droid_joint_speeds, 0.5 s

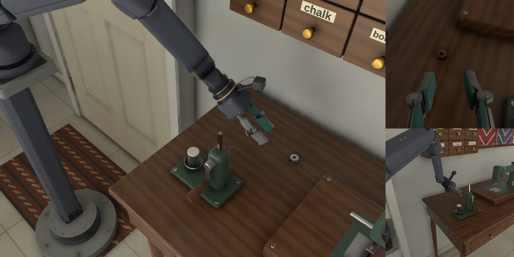R joints -26 63 15 86 48 -28 133, 662 336 87, 72 23 -65, 32 -95 2, 39. Camera 963 -239 767, -47 50 -73, 73 68 -1

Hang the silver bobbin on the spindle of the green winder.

[-0.13, 0.56, 0.00, -0.82, -0.05, -0.12, -0.01, 0.62]
